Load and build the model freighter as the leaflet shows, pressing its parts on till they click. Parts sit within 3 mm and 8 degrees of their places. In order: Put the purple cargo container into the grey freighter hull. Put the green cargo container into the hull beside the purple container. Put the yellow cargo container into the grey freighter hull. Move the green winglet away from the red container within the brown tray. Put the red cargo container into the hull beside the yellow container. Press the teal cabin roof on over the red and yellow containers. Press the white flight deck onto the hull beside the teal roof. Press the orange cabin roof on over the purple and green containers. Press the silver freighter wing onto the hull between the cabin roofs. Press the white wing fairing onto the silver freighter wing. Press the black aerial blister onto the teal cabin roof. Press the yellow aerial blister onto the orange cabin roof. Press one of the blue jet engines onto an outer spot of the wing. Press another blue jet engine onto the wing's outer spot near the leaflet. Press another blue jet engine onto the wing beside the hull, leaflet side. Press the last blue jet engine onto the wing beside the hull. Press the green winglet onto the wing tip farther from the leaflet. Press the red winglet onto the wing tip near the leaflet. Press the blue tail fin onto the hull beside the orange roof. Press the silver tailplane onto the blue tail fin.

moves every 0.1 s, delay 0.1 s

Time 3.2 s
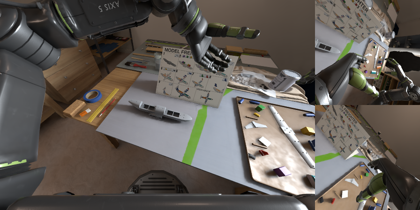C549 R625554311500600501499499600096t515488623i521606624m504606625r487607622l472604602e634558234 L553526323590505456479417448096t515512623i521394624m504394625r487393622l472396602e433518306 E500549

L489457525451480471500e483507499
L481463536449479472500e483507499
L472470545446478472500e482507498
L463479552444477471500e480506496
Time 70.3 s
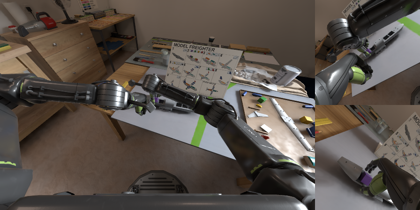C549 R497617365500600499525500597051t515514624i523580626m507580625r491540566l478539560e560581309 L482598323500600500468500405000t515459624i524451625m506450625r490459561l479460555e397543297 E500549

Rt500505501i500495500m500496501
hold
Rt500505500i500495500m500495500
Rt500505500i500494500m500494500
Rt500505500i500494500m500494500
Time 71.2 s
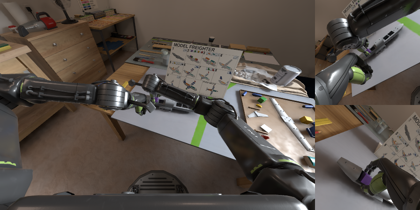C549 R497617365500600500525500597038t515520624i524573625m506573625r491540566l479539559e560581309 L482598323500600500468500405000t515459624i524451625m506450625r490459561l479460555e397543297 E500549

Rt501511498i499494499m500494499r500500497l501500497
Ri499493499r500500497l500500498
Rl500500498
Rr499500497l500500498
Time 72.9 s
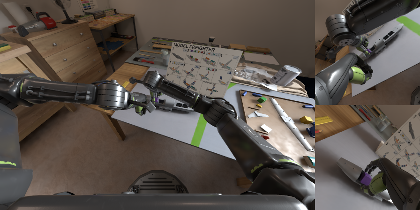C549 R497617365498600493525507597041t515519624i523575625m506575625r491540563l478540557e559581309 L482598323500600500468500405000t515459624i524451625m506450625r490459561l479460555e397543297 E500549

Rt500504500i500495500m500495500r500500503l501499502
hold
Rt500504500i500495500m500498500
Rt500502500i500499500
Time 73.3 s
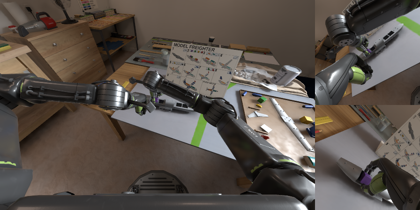C549 R497616365499600494525506597037t515520624i524572626m506573626r491540566l479539560e559581309 L482598323500600500468500405000t515459624i524451625m506450625r490459561l479460555e397543297 E500549

Rt501506499i500498499m500497499r499501498l500501499
Rt501507499r500500497l500500497
Rt501507499i500496499m500496499r500500497
Rm500496499r500500497l500500497
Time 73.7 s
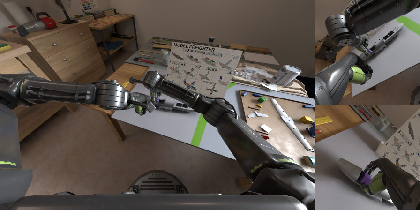C549 R497616365499600494525507597035t515522624i524572625m507572625r490540564l479539558e559581309 L482598323500600500468500405000t515459624i524451625m506450625r490459561l479460555e397543297 E500549

hold
Rr500501498l500501498
Rt500506499r500501498
R501498499
R501497499
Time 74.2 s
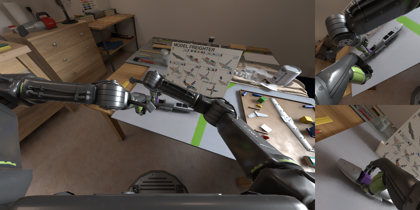C549 R497616365499600494525507597034t515522624i524572625m507572625r490541560l479540555e559581309 L482598323500600500468500405000t515459624i524451625m506450625r490459561l479460555e397543297 E500549

R501495499
R501493499i499496499m500496499
R501491499
R500490500i499496500m500497500
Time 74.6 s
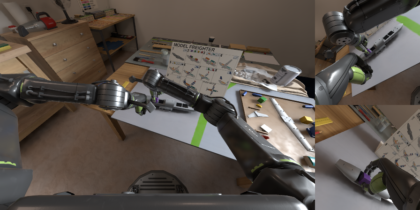C549 R497614365499600493525507597029t515525624i524569625m507570625r490541560l479540555e559580310 L482598323500600500468500405000t515459624i524451625m506450625r490459561l479460555e397543297 E500549

R500488500t501504500
R501488499t501505499m500497499
R501490499t500506499i500496499m499496499r500501499l500501499
Rt500507498i500496499m499496499r500501498l500501498
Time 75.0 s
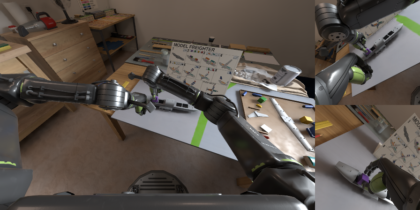C549 R497610365499600494525507597022t516529623i523566625m507566624r490541560l479540555e559578310 L482598323500600500468500405000t515459624i524451625m506450625r490459561l479460555e397543297 E500549

Rt500506499i500496500m500497500r500501498
Rt500498502i501499501m500499501r500498507l501498506
Rt499497502i501499501m500498501
Rt499499502i500497501m500497501l500499505
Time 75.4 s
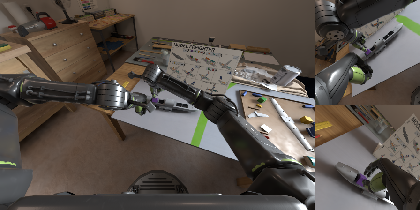C549 R497609365499600494525507597015t515533623i524563625m506563624r491540563l479539557e559578311 L482598323500600500468500405000t515459624i524451625m506450625r490459561l479460555e397543297 E500549

Rt500503500i500496500m500496500
Rt500504500i500495500m500496500
Rt500505500i500495500m500496500
Ri500495500m500496500
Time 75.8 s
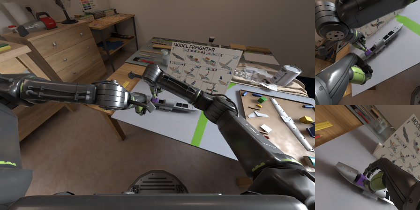C549 R497610365499600494525507597009t515535624i524558625m506559625r490540566l479539559e559578311 L482598323500600500468500405000t515459624i524451625m506450625r490459561l479460555e397543297 E500549

Rt500504500i500494500m500496500
Rt500496500i500502500m500505500 L500499499
Rt500482500i500515499m500519500 L492499499500502500500
Rt500477500i501522500m500521500 L482499499500504500500
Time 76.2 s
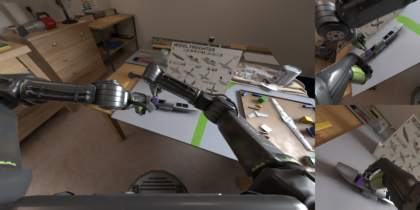C549 R497610365499600494525507597007t515535624i524555626m506559625r490540566l479539559e559578311 L482598323500600500468500405000t515459624i524451625m506450625r490459561l479460555e397543297 E500549

Rt500483500i500520500m500516500 L471499499500505500500
L462499499500507500500
L458499500500508500500
L458499500500508500500
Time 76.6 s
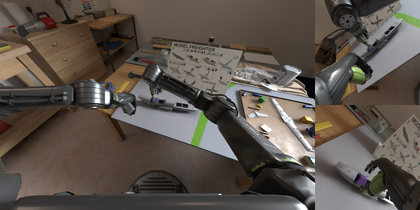C549 R497610365499600494525507597048t515515625i524578625m506579625r490540566l479539559e559578311 L468598323500600500459500409000t515459624i524451625m506450625r490459561l479460555e385545284 E500549

L459499500500508500500
L461498500501508500500
L468498500501507500500
L476499500500505500500
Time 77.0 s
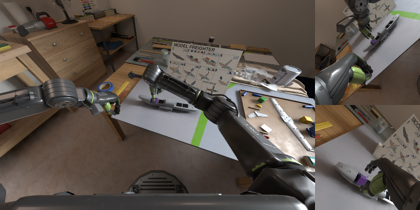C549 R497609365499600494525507597049t515515625i524579625m506579625r490540566l479539559e559578311 L450597324501600501449501414000t515459624i524451625m506450625r490459561l479460555e373548264 E500549

L488499499
hold
R501502499
R501505499500499500500 L501499500
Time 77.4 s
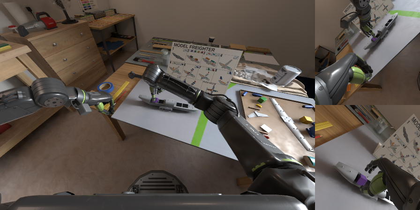C549 R497610365499600494525507597049t515515625i524579625m506579625r490540566l479539559e559578311 L445597324501600500446501416000t515459624i524451625m506450625r490459561l479460555e370549257 E500549

R500507499
R500507498500499500500
R501507498
R501507499501499501500
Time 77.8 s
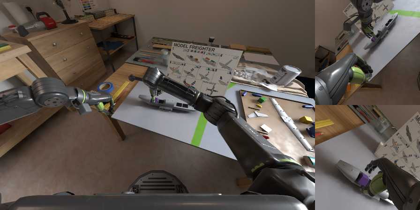C549 R497613365499600493523507597049t515515625i524579625m506579625r490540566l479539559e559579310 L445598324501600500446500416000t515459624i524451625m506450625r490459561l479460555e371549257 E500549

R501507499
R501506499500499500500
R500504499
hold
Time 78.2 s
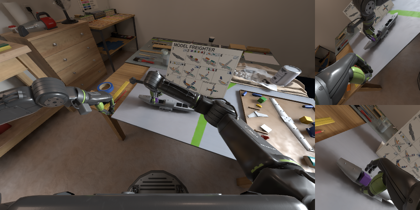C549 R497616365499600494522506597049t515515625i524579625m506579625r490540566l479539559e560581309 L445598324501600500446500416000t515459624i524451625m506450625r490459561l479460555e370549257 E500549

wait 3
Rt500506500i500495500m500495500
hold
Rt500506500i500495500m500495500
Rt500505500i500495500m500495500
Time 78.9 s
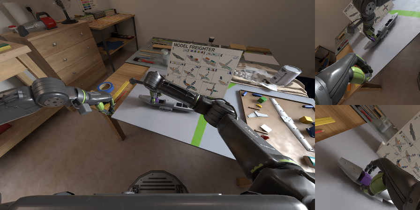C549 R497617365499600494522506597041t515519625i524575625m506575625r490540566l479539559e560581309 L445598324501600500446500416000t515459624i524451625m506450625r490459561l479460555e370549257 E500549

Rt500501500i500499500m500495500
Rt500503500i500498500m500499500
Rt501507498i499497499m500499499r500501498l500500498
Rt501508498r500500497l501500497
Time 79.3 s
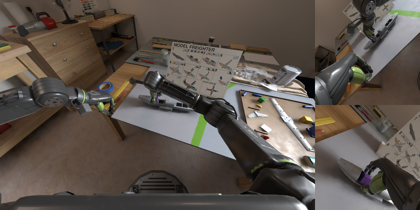C549 R497617365499600494522506597037t515520625i524573626m506572626r490540566l479539559e560581309 L445598324501600500446500416000t515459624i524451625m506450625r490459561l479460555e370549257 E500549

Rt501508498i500495499m500496499
Rt500507499i500494499m500495499r500500497l501501497
Rr500500497
Rt500507499r500500497l500500498
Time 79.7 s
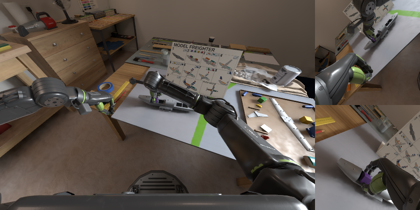C549 R497617365499600494522506597034t515523624i524572625m506572625r491540563l479539556e560581309 L445598324501600500446500416000t515459624i524451625m506450625r490459561l479460555e370549257 E500549

Rr500500497l500500498
R501499499501500500500l500500498
R501499498503500500500r499501497l500501498
R501499498504500499500
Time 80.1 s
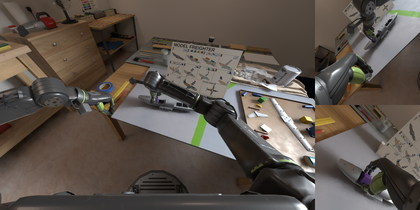C549 R497616365499600494522506597033t515523624i524571625m506572625r491540559l479540553e560581309 L445598324501600500446500416000t515459624i524451625m506450625r490459561l479460555e371549257 E500549

R501499499505500499500
R501498499505500499500r500501499l500501499
R501498499505500499500
R501498499505500499500
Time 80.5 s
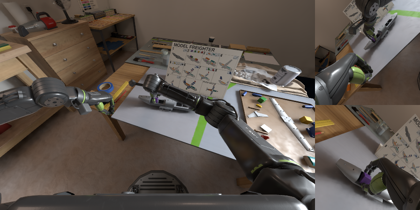C549 R497616365500600501522499598033t515523624i524571625m506571625r490541557l478541552e561582309 L445598324501600500446500416000t515459624i524451625m506450625r490459561l479460555e370549257 E500549

R500499499505500499500t501507499m500496499r500502499
R501498500505500499500
R501498500505500499500
R501499499505500499500
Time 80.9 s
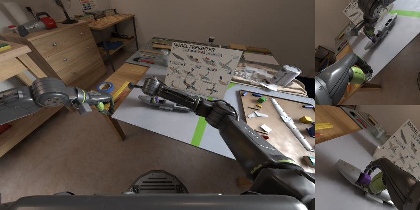C549 R497616365502600508522491597031t515524624i524570625m506570625r490543556l478542551e562583309 L445598324501600500446500416000t515459624i524451625m506450625r490459561l479460555e370549257 E500549

R501499499505500499500
hold
R501499500501500500500
L501499499
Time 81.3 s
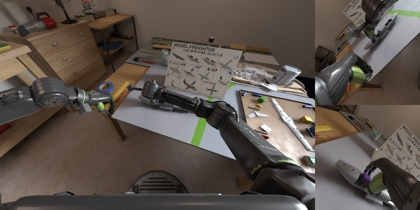C549 R497615365503599515522485597031t515524624i524570625m506570625r490543556l478542551e562583308 L445598324501600500446500416000t515459624i524451625m506450625r490459561l479460555e371549258 E500549

hold
hold
R501499498t500505499i500498500m500498500
Rt500501500i500499500m500499500
R501500499497500500500t500498500i500502500m500502500
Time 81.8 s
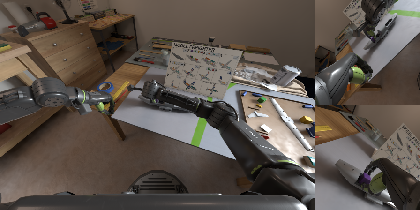C549 R497615365503599515522485596031t515524624i524570625m506570625r490543556l478542551e562583308 L445598324501600500446500416000t515459624i524451625m506450625r490459561l479460555e371549257 E500549

R501499500493500501500t500497500i500502500m500502500
R501498501489499503500
R501498503487499503500t500498500
R501497503486500503500r500499502l500499504e493489505
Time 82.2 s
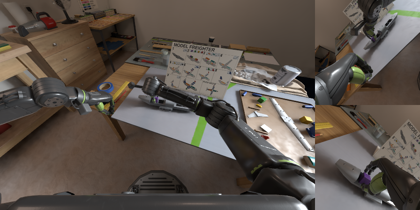C549 R497616365501600505521495598036t515521624i524572625m506572625r490543556l478542551e562582309 L445598324501600500446500416000t515459624i524451625m506450625r490459561l479460555e371549257 E500549

R501497503485500503500t500502500r500497510l501497508
R502497503485499504500t500501500m500499500r500498507l500498505
R502498502486499504500
R501498502488499503500i500499500r500500502l500500502
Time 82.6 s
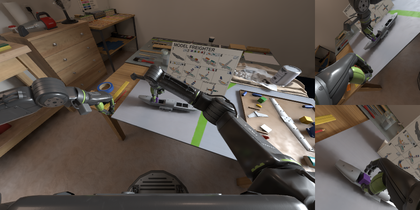C549 R497615366497598482520518596035t515522624i524572625m506572625r490540563l479539557e558578310 L445598324501600500446500416000t515459624i524451625m506450625r490459561l479460555e371549257 E500549

R501498502489500503500
R501498501492500502500r500500502
R501499500495500501500
hold
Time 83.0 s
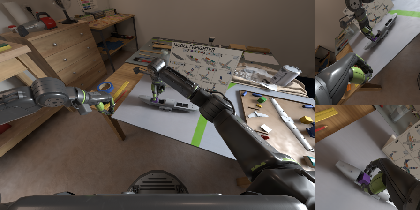C549 R497615366493594466518535592035t515522624i524571625m506572625r490540565l478539559e554576311 L445598324501600500446500416000t515459624i524451625m506450625r490459561l479460555e371549257 E500549

R501499499499500500500t500504500i500496500m500496500
hold
R501499500t500504500i500495500m500496500
R501499501t500504500i500495500m500496500
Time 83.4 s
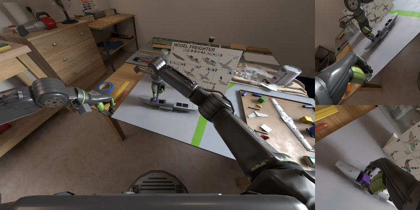C549 R497615366493593463518537591029t515525624i524569625m506569625r490541566l478539559e553575312 L445598324501600500446500416000t515459624i524451625m506450625r490459561l479460555e370549257 E500549

Rt500499500i500498500m500495500
Rt500502500m500499500
Rt500507498i499498499m500499499r500500499l501500499
Rt501512497i499496499m500498498r500500497l501500497
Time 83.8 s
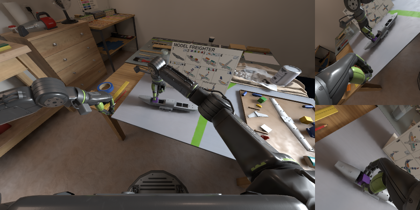C549 R497615367493593463518537591027t515524625i524566625m506566626r490541566l478539559e553575312 L445598324501600500446500416000t515459624i524451625m506450625r490459561l479460555e370549257 E500549

Rt501512497i499495499m500496498
Ri499494499m500494499r500500497l501500497
Rm500494499r500500497l501501497
hold
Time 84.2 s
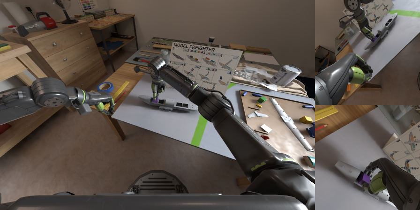C549 R497615367493593464518537591025t515527624i524566626m507567625r490540563l479539556e553575312 L445598324501600500446500416000t515459624i524451625m506450625r490459561l479460555e370549257 E500549

Rm499495498r500500497l500500498
Rl500500498
R501499499503501500500r500501497
R501498499506502500500
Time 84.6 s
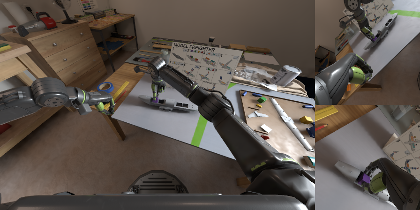C549 R497615367493593464518537591024t515527624i523566626m506566625r490540559l479540553e553575312 L445598324501600500446500416000t515459624i524451625m506450625r490459561l479460555e370549257 E500549

R501498498506502501500l500501499
R501499499506502500500r499501499
R501498499507501499500
R501497498507500499500
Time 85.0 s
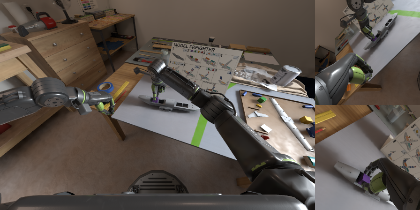C549 R497615367492596472521529593024t515527624i523566626m506566625r490541557l479541552e556577311 L445598324501600500446500416000t515459624i524451625m506450625r490459561l479460555e370549257 E500549

R501497498507500499500r500501499l500501499
R500498498506500499500
R500498498506500499500
R500498497507500499500
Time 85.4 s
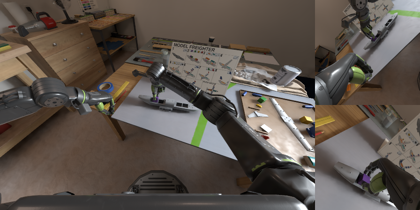C549 R497614367493598482522519596024t515527624i523566626m506566625r490543556l478542551e559579310 L445598324501600500446500416000t515459624i524451625m506450625r490459561l479460555e370549257 E500549

R501498497507500499500
R501498498507500498500
R501498498507500498500
R500499497507500499500
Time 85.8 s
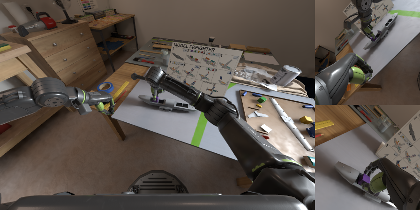C549 R497614367496600493522508597024t515527624i523566626m506566625r490543556l478542551e560580310 L445598324501600500446500416000t515459624i524451625m506450625r490459561l479460555e370549257 E500549

R500500496508500499500
R500500496508500498500
R501499497508500498500e503500500
R501499497508500498500
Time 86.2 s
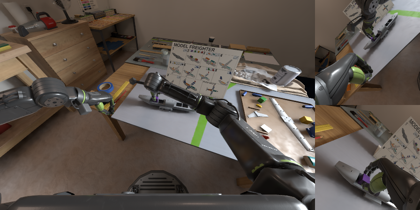C549 R497614366498600504522496597024t515527624i523566626m506566625r490543556l478542551e562582309 L445598324501600500446500416000t515459624i524451625m506450625r490459561l479460555e370549257 E500549

R500500496508500499500
R500500496507500499500
R500499497504500499500
hold
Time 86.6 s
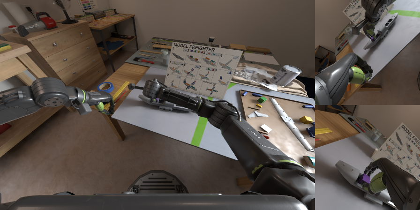C549 R497614365500599516522484596024t515527624i523566626m506566625r490543556l478542551e564583308 L445597324501600500446500416000t515459624i524451625m506450625r490459561l479460555e370549257 E500549

hold
Rt500510498
R501499500
hold
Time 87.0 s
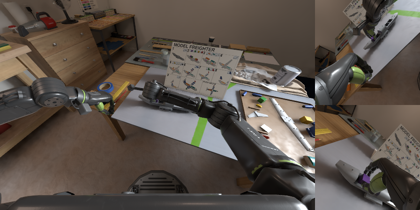C549 R497614365501599517522483596025t515526624i523566626m506566625r490543556l478542551e564583308 L445597324501600500446500416000t515459624i524451625m506450625r490459561l479460555e370549257 E500549

R501499499
R500500498502500500500
R500501498503500499500
R500501498503500499500
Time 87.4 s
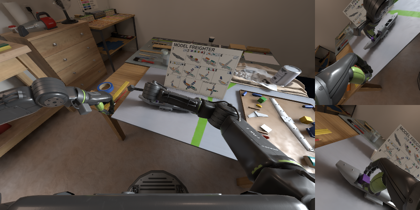C549 R497614365501598519522481596025t515526624i523566626m506566625r490543556l478542551e564583308 L445597324501600500446500416000t515459624i524451625m506450625r490459561l479460555e370549257 E500549

R500501498504499499500
R501501498504499499500
R501501498503500499500
R501500498502500499500
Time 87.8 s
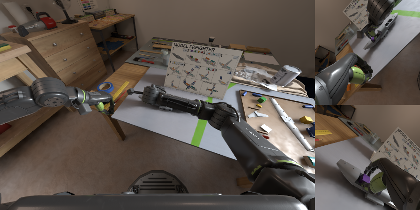C549 R497615365502597524521476595024t515526624i523566626m506566625r490543556l478542551e564584308 L445597324501600500446500416000t515459624i524451625m506450625r490459561l479460555e370549257 E500549

hold
hold
R501500500t500507499i500496499m500496499
Rt500503500i500499500m500499500
Rt500499500i500501500m500501500
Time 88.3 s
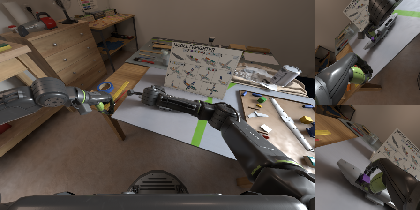C549 R497615365503597525520475595025t515526624i523566626m506566625r490543556l478542551e564584308 L445597324501600500446500416000t515459624i524451625m506450625r490459561l479460555e370549257 E500549

Rt500497500i500503500m500503500
Rt500494500i500505500m500505500
Rt500491500i500508500m500507500r500500503l500498504
Rt500490500i500505499r500499504l500499503
